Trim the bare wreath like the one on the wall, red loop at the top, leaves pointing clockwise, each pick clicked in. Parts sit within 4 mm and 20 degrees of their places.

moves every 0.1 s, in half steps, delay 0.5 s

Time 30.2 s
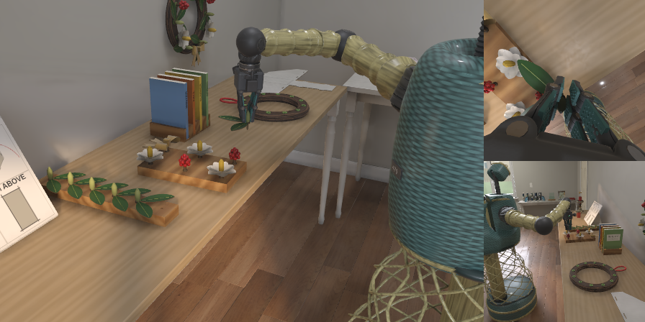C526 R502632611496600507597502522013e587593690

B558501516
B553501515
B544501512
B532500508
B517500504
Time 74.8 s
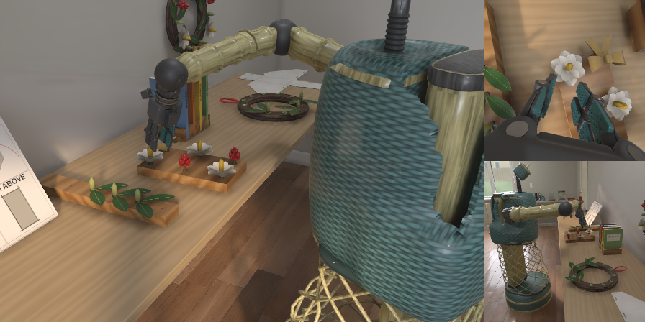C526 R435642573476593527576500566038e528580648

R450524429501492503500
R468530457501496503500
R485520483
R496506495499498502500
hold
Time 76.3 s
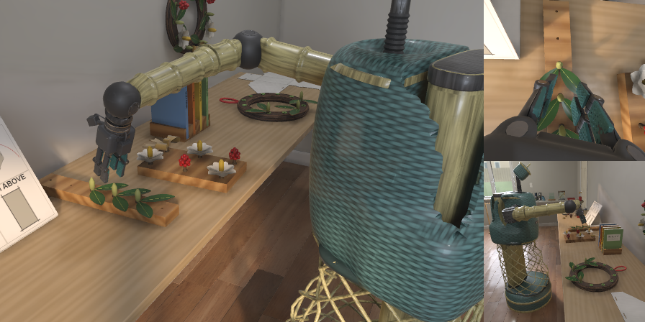C526 R412648540472593524566501575038e505583619

R500544496e495528497
R500542500e497530501
R501532498
R501518498
R500506500
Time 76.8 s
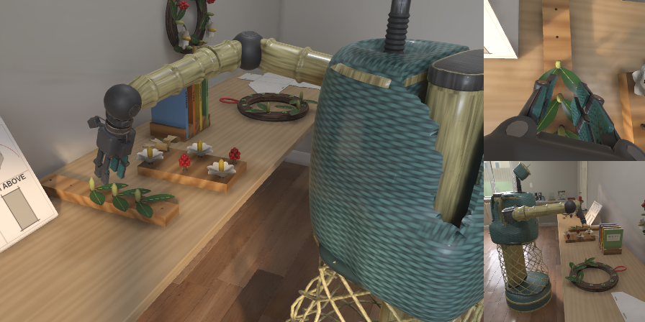C526 R412652539472593524566501575038e504585619

hold
R500500500500500500462
hold
hold
hold
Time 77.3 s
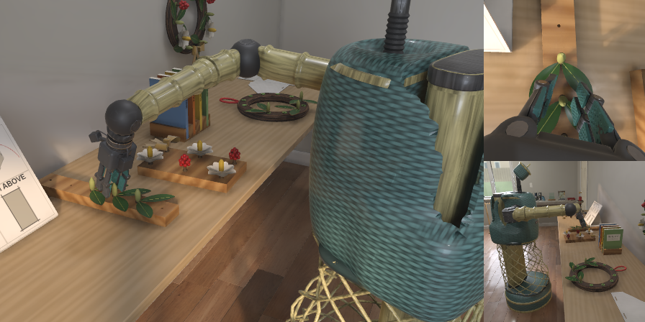C526 R412659539472593525566500575038e504590618

hold
hold
hold
hold
R500484500
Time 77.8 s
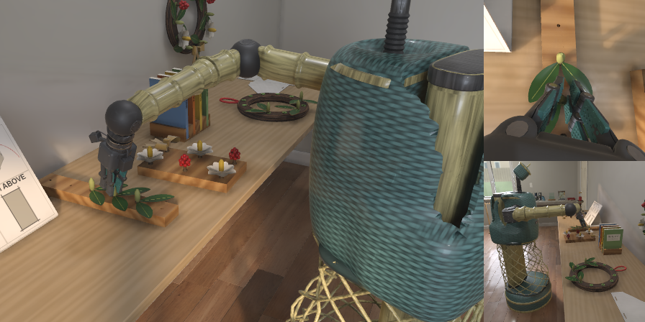C526 R412659539472593524566500575014e504590618

R500464500
R502440501
R507424507
R524416526
R541418551
R558442574
R568470587e565488585
R571492594501502498500
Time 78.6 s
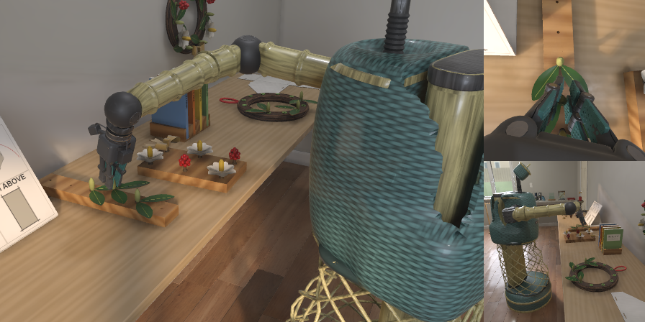C526 R412650539472593524566501575014e505583619

R572500597
R572500597499502497500
R572500597e585504579
R571502601499502497500e592510579
R570504600e597508575
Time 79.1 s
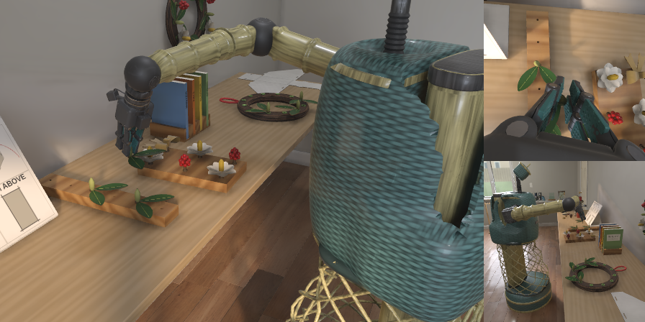C526 R426635557471592524566501575014e521576639

R568502599e598504566
R568502599501502498500e599504560
R567500601499502497500e605510558
R565500600
R563502599
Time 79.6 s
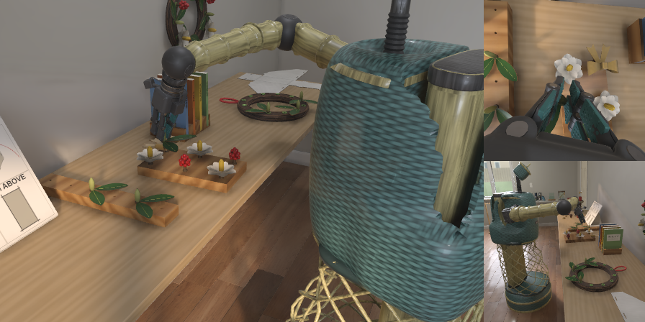C526 R445635583472593524567501574014e545577661

R562502597501502498500
R560500601e606514533
R560498601e609520530
R559500603498502499500
R557500602
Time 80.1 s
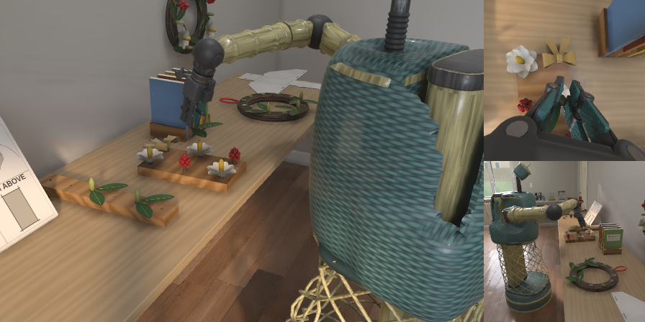C526 R463635611473593524568501573014e574579676

R557500602
R556500603e597514507
R555500605501502498500e592516503
R553500604e587514500
R553498604e582514497
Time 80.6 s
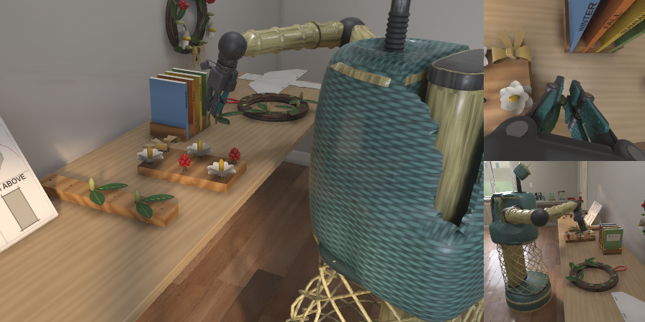C526 R479635639473593524569501573014e604582683

R553498604500502500500
R550500604
R548500605
R548498605
R546498607501502498500e547512492
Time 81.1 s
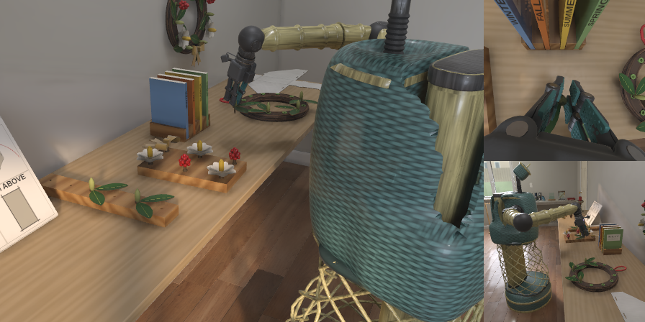C526 R495635667474594524569500572014e629586684

R546498607e538514493
R545500609
R545498609500502500500
R544498607
R541498608
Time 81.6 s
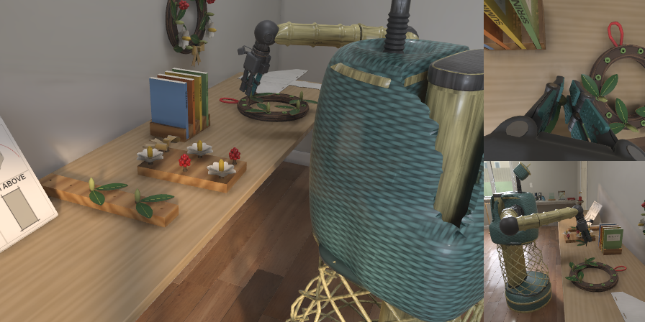C526 R508635697474594524570501572014e645588681

R540498610e508508498
R540500610e496510502
R540500610
R537498610503502499500
R535498609
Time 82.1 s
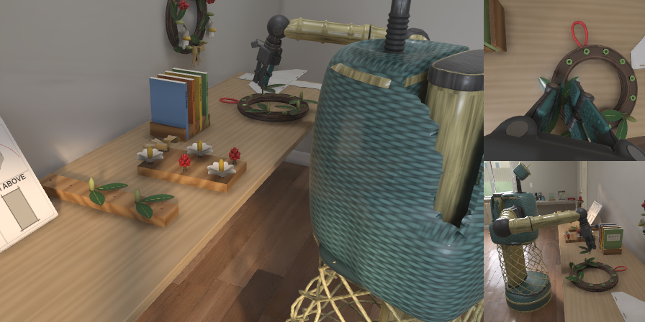C526 R521635727475594523571501571014e651589680

R533498610500502500500
R532498607
R525500589e459506510
R516502562
R507500530
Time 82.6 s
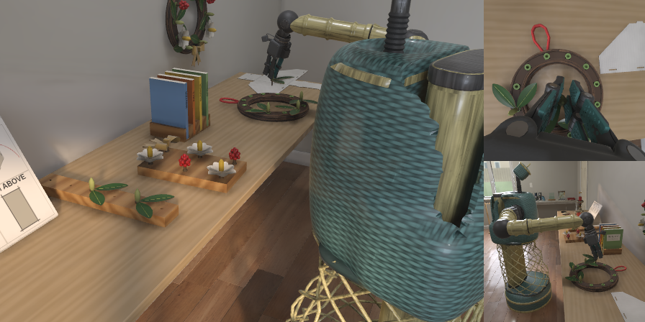C526 R531635754476594524571501570014e650590680

hold
hold
R498498496
hold
hold
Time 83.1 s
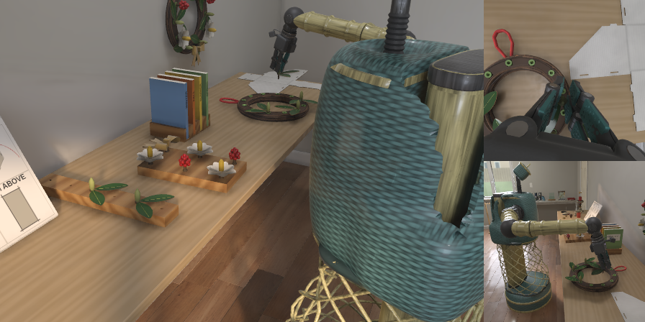C526 R540636781476594523572501570014e639591683

hold
R499496494
hold
hold
hold
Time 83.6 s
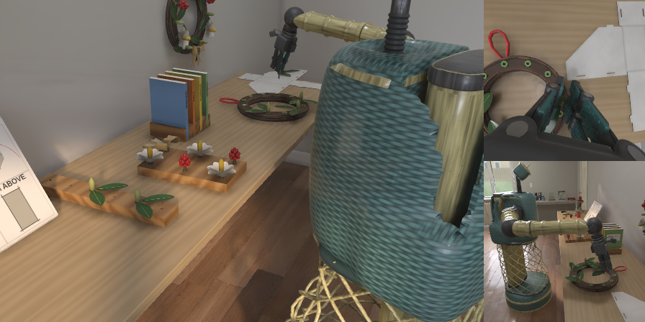C526 R540636781476594524572501570014e640591683

R498524499
R499550497501502498500
R501560498
R500556500
R498542499
R498534496
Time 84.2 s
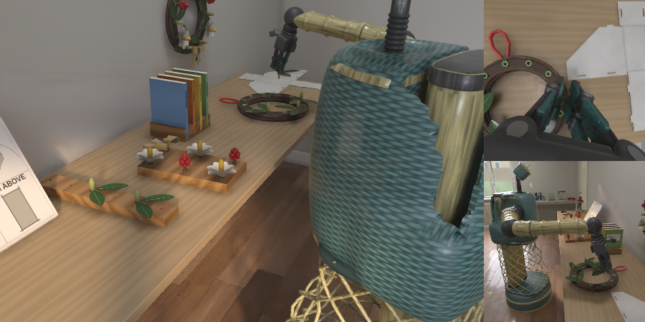C526 R540636781476594524572501570014e640591683

R499530497
R499530497
R498528499
R498528499
R499524497
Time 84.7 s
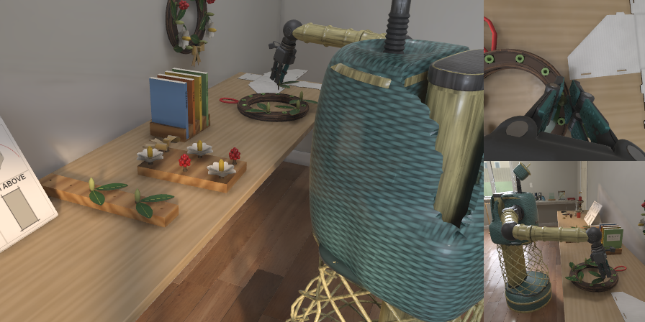C526 R540650781477594524572500569014e640595683

R501518498
R499514497
hold
R498504499
R499494497
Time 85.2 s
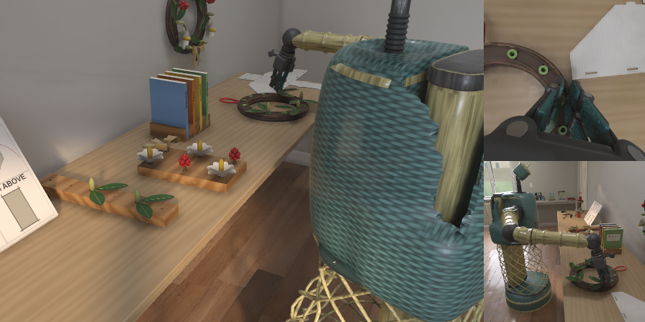C526 R540659781477594524572500569014e640598683

R499492497
hold
hold
R498496499500500500524
R498498499
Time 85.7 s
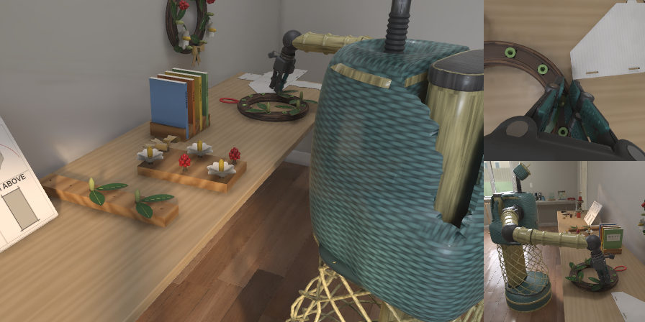C526 R540659780477594525572500569014e640598683

hold
R499494497
R499476497e503500499
R500454493
R491436466
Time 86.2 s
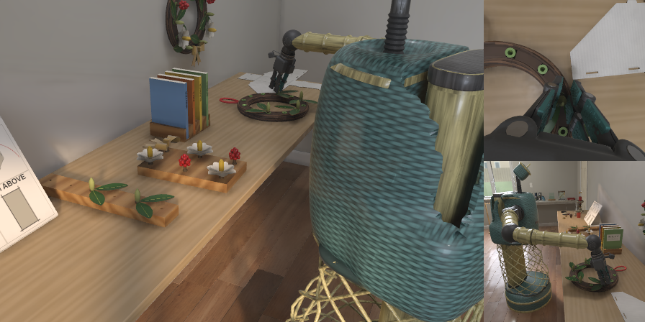C526 R540658781477594525572500569026e640598683

R481426432
R474446401
R469474384500498500500
R463494378
R461500377e529504492
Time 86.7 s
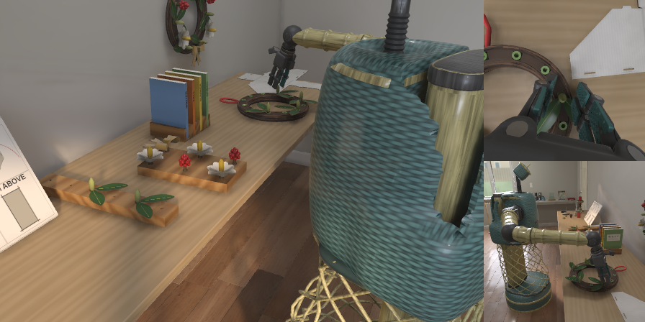C526 R539650778476594524572500569038e642595682

R460500376
R457500376
R454500377500498500500
R451502378
R450502379e480502506
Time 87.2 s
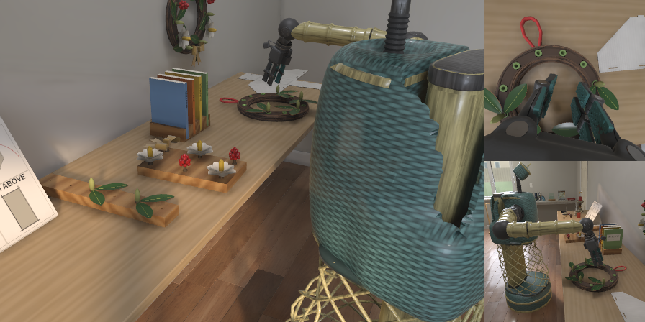C526 R530642748476594525572500570038e652592680

R448502380
R445502381
R442500381500498500500
R444500382e446496511
R443500384e439496511
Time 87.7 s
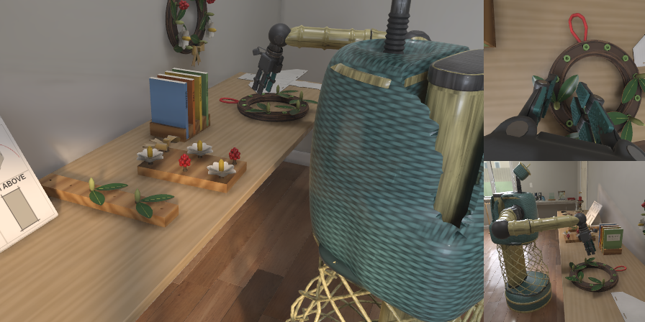C526 R518642715476593526571499570038e651591680

R439502386499498502500e425496510
R438500388e419494509
R436500387e413494507
R435500389e404492503
R434500390500498500500e395490498
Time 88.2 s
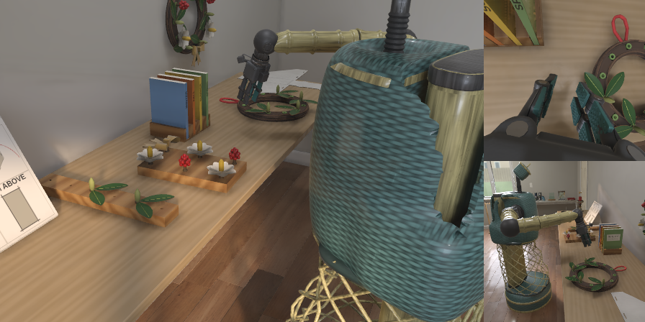C526 R503642684475593526571499571038e637589683

R433498392e391488493
R430500393e387490488
R427500393e386490483
R426500395e383492476
R425498397502498501500e381496471
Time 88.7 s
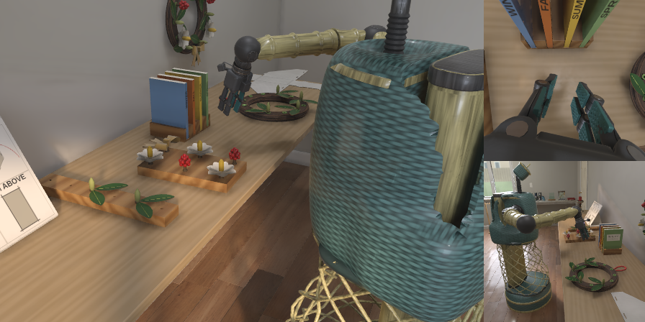C526 R485643653474593526570500571038e612587684

R424498398
R422500399
R420500401e385498450
R420500401e390504446
R419500403501498503500
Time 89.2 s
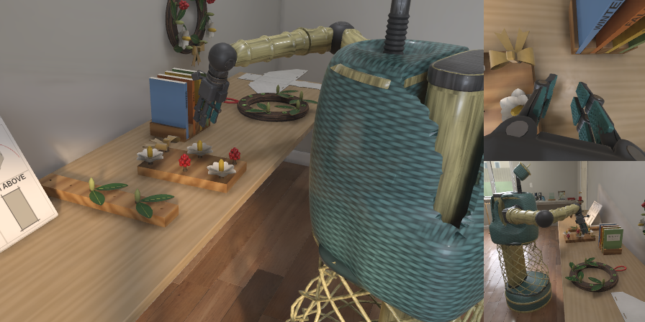C526 R468642627474593526570499572038e586585680

R417498403
R417498403
R414500404e404504424
R412500407501498503500e409508419
R411500409e411504412
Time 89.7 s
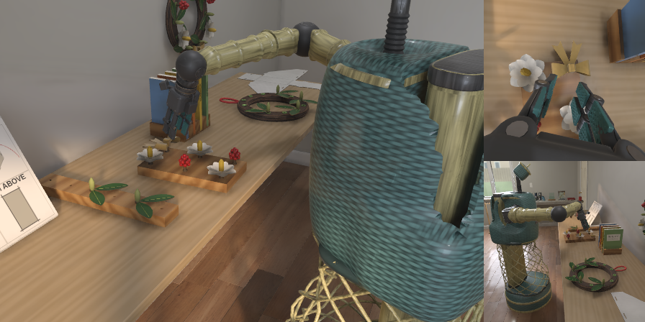C526 R444643597474593526569499572038e548583664

R411498409e418504409
R410500411
R409506412
R412512419501498503500
R430522438
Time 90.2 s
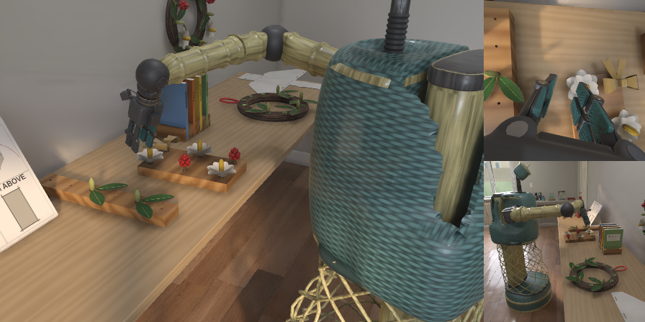C526 R420643571473593526569499573038e521583641

R455528462
R481520486
hold
R501500503
hold
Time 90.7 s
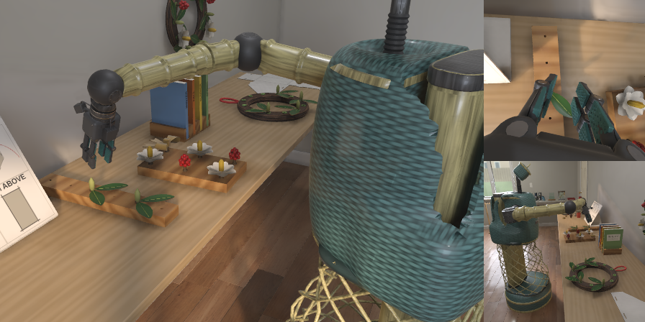C526 R399645550473593526568499573038e505585619

hold
hold
R501500503
R501502506
hold
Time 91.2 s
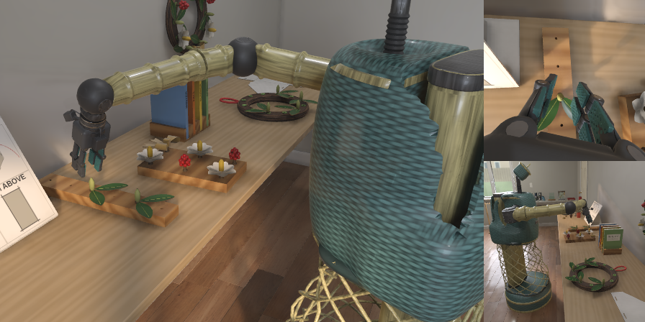C526 R395648547472592526568500573038e501587612

hold
hold
R499516497
R499536494
R499546494499498502500
R499542497
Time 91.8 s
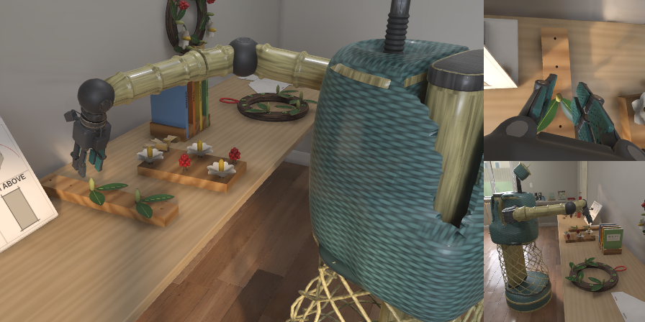C526 R395648548472592526568500573038e501587613

R501530498
R501518498
hold
R500500500
R500500500500500500462
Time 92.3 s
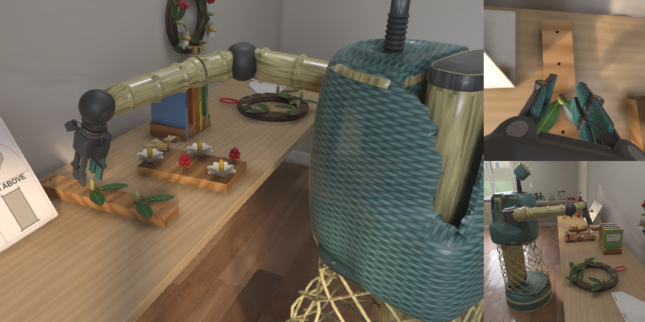C526 R395657547471592526567500574038e501592613

R500500500
hold
hold
hold
hold
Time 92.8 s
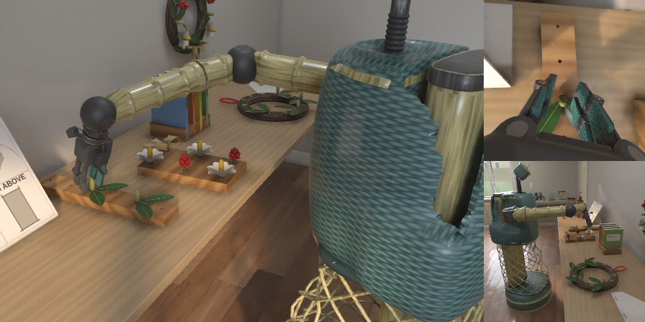C526 R395659546471592526567500574033e501593612

R500484500
R500466500
R503444499e500480500
R507430504
R524418518500498500500
R550418533500494500500
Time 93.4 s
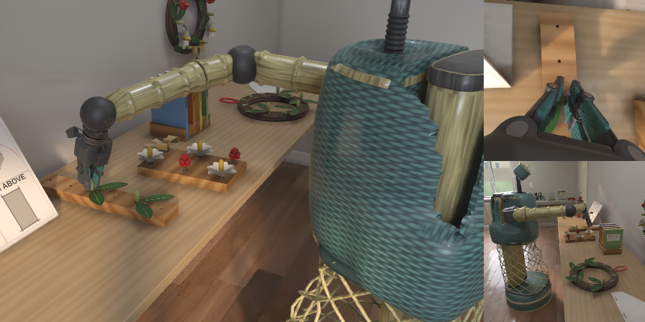C526 R395658546471592526567500574014e501593612

R573440550500492500500
R586466563499490497500
R589486569499490497500
R589496572499490497500e576500594
R591502573499488497500e579504589
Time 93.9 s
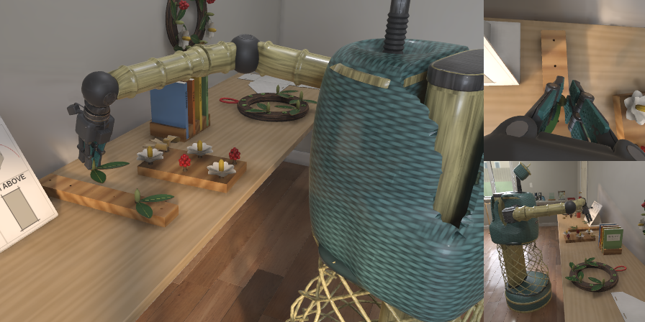C526 R400639550470592525566501575014e505583619

R589504577499488497500e586506589
R588502578499488497500e591506585
R585502579499488497500e593504577
R584502581499490497500e598506573
R581502581499490497500e603506569
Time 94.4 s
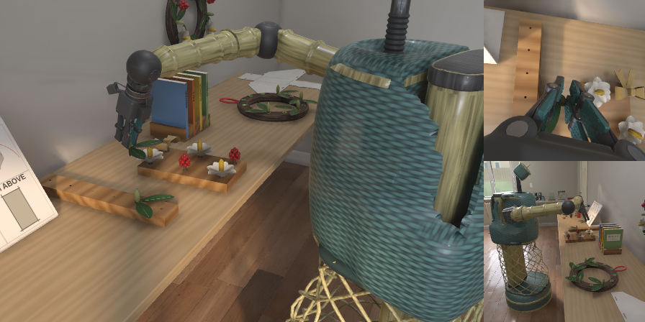C526 R421634566468592522559501581014e520580639

R579502585499488497500e608510565
R576502585499488497500e613512561
R574502586501488498500e613512554
R571502587501488498500
R567500589499488497500
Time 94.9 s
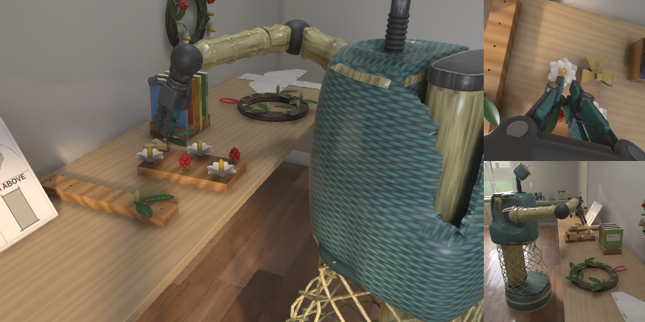C526 R446635590466592518548501587014e551581665

R566500591499488497500e618512534
R564500594499488497500e617520528
R561500595501486498500
R556500596500486500500
R555502598500488500500
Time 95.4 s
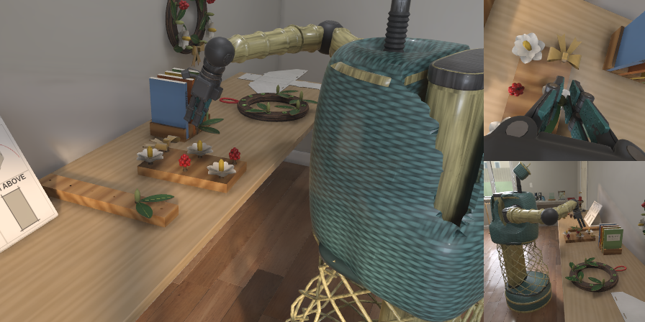C526 R466635613465593514538500593014e582584679

R551500600501488498500e597516504
R548498601499488497500e587518500
R547500602499488497500e582514497
R544500603500488500500e577508494
R540500603500488500500e565512494
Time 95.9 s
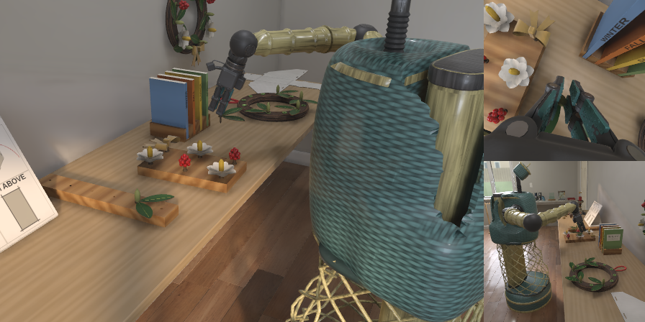C526 R483635640464593509526500597014e613588684

R536498605501488498500
R530500606501488498500
R529500608503488499500
R528498610502488501500
R525498610500488500500e518510497
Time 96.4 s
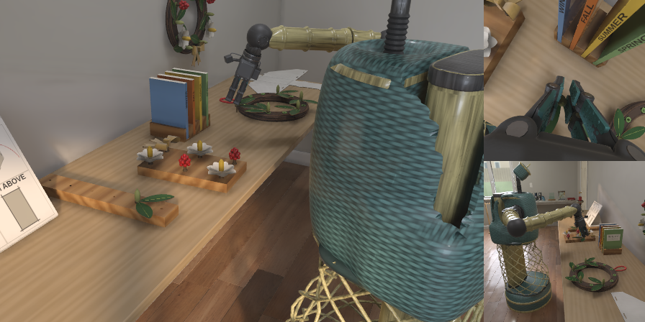C526 R495635668464593504514501599014e635592683

R519498609501488498500e500512500
R515500608501488498500
R514498610503488499500
R514496613502488501500
R509500610501490498500
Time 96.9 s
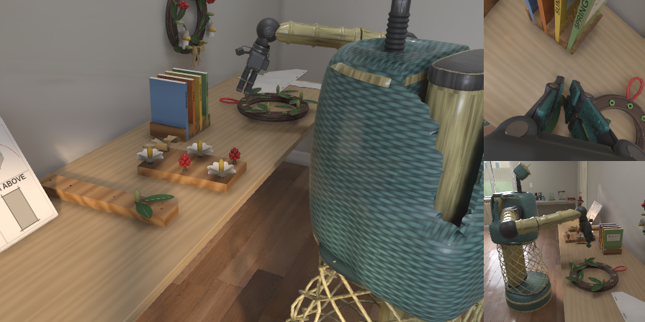C526 R504635698464593500502501600014e643593682

R504502611501490498500
R501500612503488499500
R501500612503488499500e431506509
R497500611503490499500
R493502609503490499500
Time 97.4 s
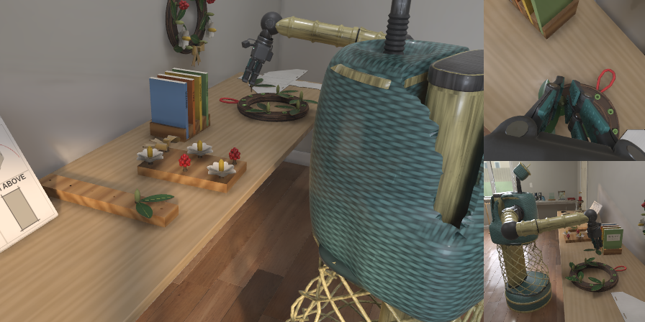C526 R508635729465594496491501600014e638594683

R492500589503492499500
R492500561503496499500
R495498530504498498500
hold
hold
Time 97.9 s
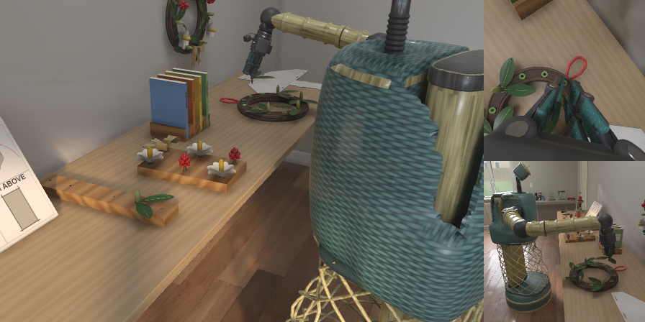C526 R508635760466593491480501598014e618594685

hold
hold
hold
R498498496
R497498493
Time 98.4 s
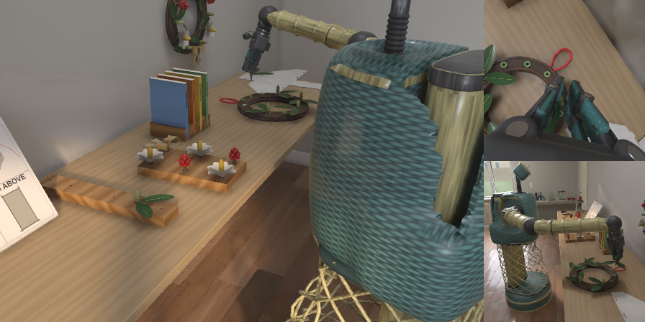C526 R508635768467594492477500597014e608593684

hold
R501498498
hold
hold
R498524499
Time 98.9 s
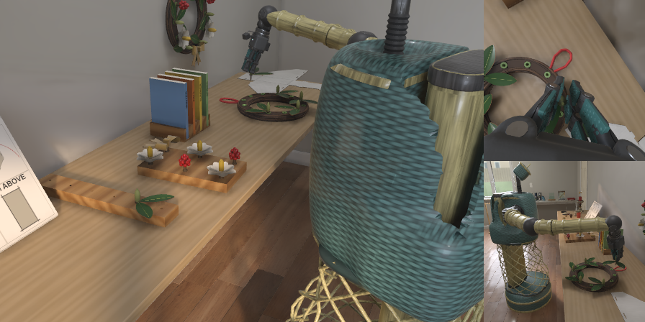C526 R507635768467594492477500597014e608593684

R500550500
R502560501
R503554499501500503500
R499542497
R499534497
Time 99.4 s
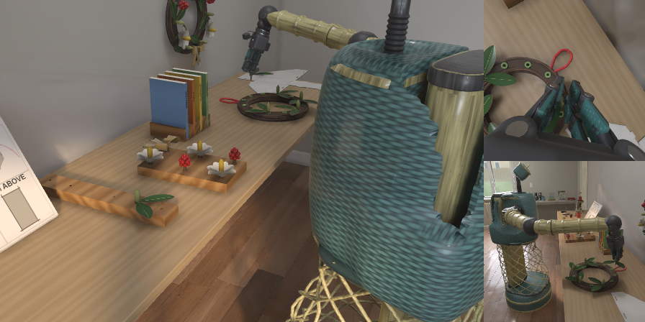C526 R508637768467594492477500597014e609594684

R498530499
R501530498
R501530498
R501528498
R498522499
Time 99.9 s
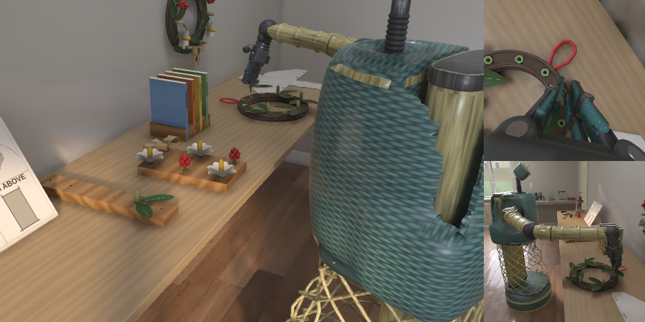C526 R508650768466594492477500597014e610599685

R498516499
R498512499
R498510499
R498500499
R498492499
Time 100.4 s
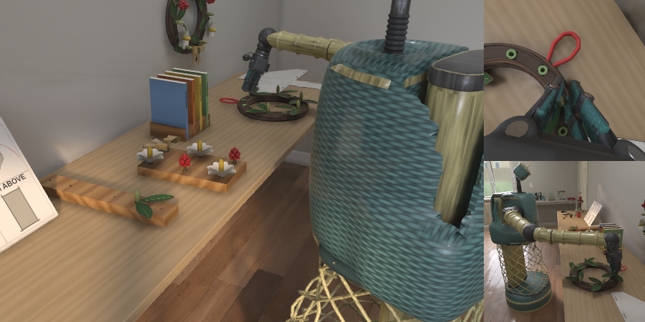C526 R508659768466594492477500597014e611603684

R499490497
hold
R501490498
hold
hold
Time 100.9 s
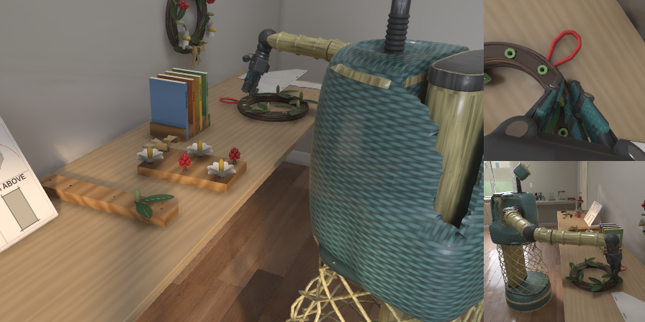C526 R508659768466594492477500597014e610604684

R501496498499500497524
R501498498
hold
R501498498500500500500
R500480500
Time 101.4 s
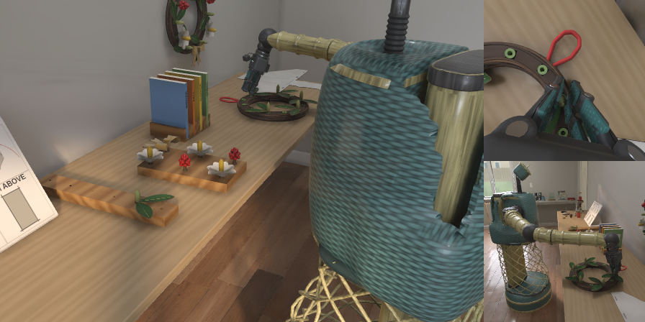C526 R508658768465593493477499597014e611603685

R497458493
R495436466500496500500
R496428439500490500500
R496444412500486500500e558488501
R492472391500484500500
